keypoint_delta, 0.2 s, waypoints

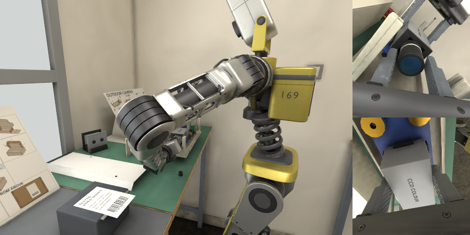R 26 270 843, -8 97 -24, 95 0 -30, 57. L -2 284 750, 31 0 95, 83 -49 -26, 43. Base. Camera 368, 0 23 97, 100 -2 0

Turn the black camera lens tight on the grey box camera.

R501500500511500496486500503 L500500500487474503513525495 B500500500
